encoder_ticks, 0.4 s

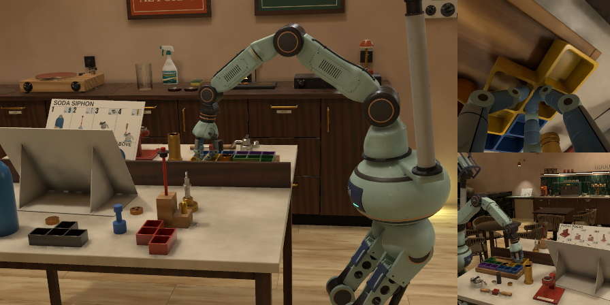R joints 22 41 81 7 41 -13, 574 -226 905, 18 -3 -98, 95 -24 18, 1, tips 0 -15 145, 5 -1 146, -4 -1 146. Torso joints 274. Base. Camera 629 1776 1493, -8 -96 -27, -100 9 -4
2295,2510,2969,2132,2513,1905,1,0,-15,145,5,-1,146,-4,-1,146,274,0,0,2048

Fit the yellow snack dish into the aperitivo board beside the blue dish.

2295,2517,2967,2133,2509,1904,26,0,4,134,-25,-14,120,26,-16,119,274,0,0,2048
